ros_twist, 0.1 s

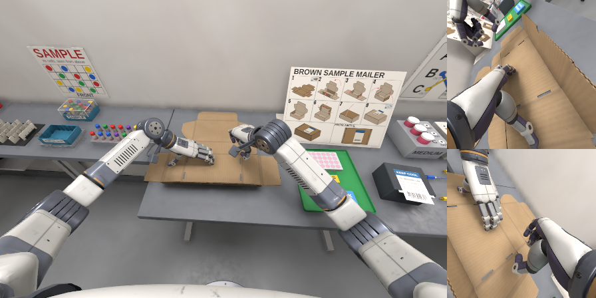R 568 -21 88, 12 6 -99, 84 52 13, 29, tips 15 17 107, 16 77 107, 6 44 74, -10 40 66, -22 39 60. L 551 158 -3, 2 -2 -100, -11 99 -2, 96, tips 15 37 105, 21 -130 107, 4 -131 108, -13 -131 104, -30 -124 85. Base. Head 3 50. Camera 124 4 619, 64 4 -77, 6 -100 0

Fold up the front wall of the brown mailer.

right_twist: {linear: {x: 0.107, y: -0.095, z: -0.050}, angular: {x: -0.01, y: 0.02, z: 0.72}}
right_gripper: {position: 0.028}
right_thumb: {thumb_x: 0.000, thumb_y: 0.000, thumb_z: 0.000}
right_index: {index_x: 0.000, index_y: 0.000, index_z: 0.000}
right_middle: {middle_x: 0.000, middle_y: 0.000, middle_z: 0.000}
right_ring: {ring_x: 0.000, ring_y: 0.000, ring_z: 0.000}
right_little: {little_x: 0.000, little_y: 0.000, little_z: 0.000}
left_twist: {linear: {x: 0.000, y: 0.000, z: 0.000}, angular: {x: 0.00, y: 0.00, z: 0.00}}
left_gripper: {position: 0.096}
left_thumb: {thumb_x: 0.000, thumb_y: 0.000, thumb_z: 0.000}
left_index: {index_x: 0.000, index_y: 0.000, index_z: 0.000}
left_middle: {middle_x: 0.000, middle_y: 0.000, middle_z: 0.000}
left_ring: {ring_x: 0.000, ring_y: 0.000, ring_z: 0.000}
left_little: {little_x: 0.000, little_y: 0.000, little_z: 0.000}
cmd_vel: {linear: {x: 0.000, y: 0.000}, angular: {z: 0.00}}
head: {pan: 0.00, tilt: 0.00}
